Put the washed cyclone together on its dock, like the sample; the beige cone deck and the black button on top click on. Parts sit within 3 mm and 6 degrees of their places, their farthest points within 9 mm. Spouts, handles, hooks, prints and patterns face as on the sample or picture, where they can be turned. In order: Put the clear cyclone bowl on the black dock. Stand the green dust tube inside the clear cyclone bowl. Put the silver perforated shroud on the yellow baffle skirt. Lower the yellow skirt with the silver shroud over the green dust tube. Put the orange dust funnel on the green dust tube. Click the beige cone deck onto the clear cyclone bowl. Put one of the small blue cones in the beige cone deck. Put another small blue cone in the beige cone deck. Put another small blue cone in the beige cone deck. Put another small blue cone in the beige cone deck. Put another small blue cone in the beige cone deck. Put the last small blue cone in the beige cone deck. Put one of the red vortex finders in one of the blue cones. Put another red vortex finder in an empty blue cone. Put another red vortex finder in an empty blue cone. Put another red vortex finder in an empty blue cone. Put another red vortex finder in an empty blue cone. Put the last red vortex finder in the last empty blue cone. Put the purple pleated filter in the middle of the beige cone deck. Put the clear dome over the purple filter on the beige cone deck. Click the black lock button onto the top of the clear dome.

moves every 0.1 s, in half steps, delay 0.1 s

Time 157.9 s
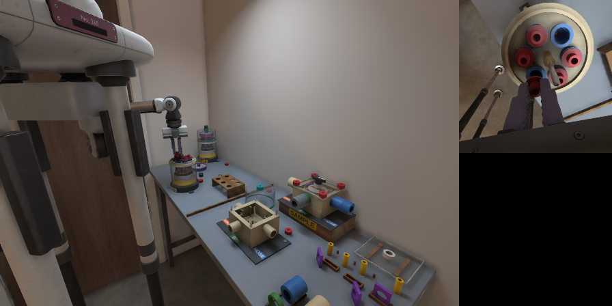C519 R435582486500600499595501530014e345531486

hold
hold
R501508501
R500518503
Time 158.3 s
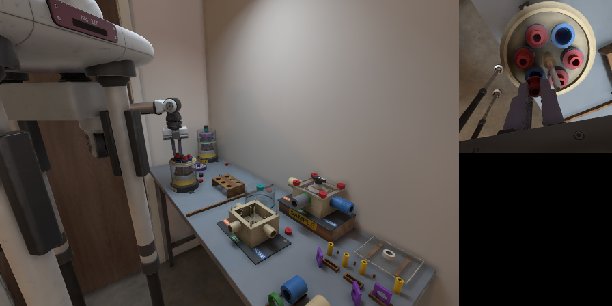C519 R435582486500600499595501530014e345531486

R499522501
R500518500
R500514500
R500510500
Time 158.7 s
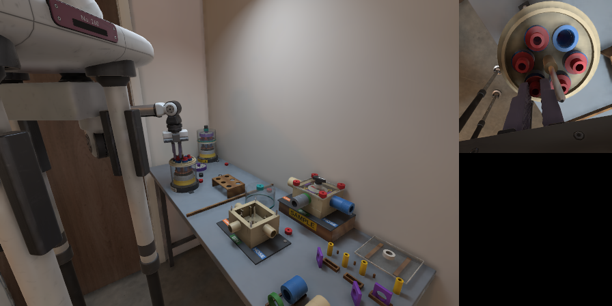C519 R435586486500600499595501530014e345533486

R500506500
hold
hold
hold
hold
